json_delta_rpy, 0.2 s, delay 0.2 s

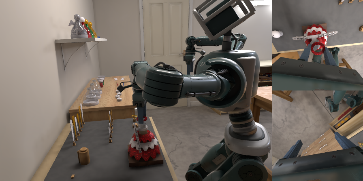R 248 -397 1068, 0 0 -100, 0 100 0, 110. L 328 262 986, 1 -1 -100, 18 -98 2, 42. Base. Camera 25 931 1306, 42 -87 -26, -90 -42 -5

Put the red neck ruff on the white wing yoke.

{"left": {"position": {"x": -0.6, "y": 0.3, "z": -0.7}, "grip": 0.33}}
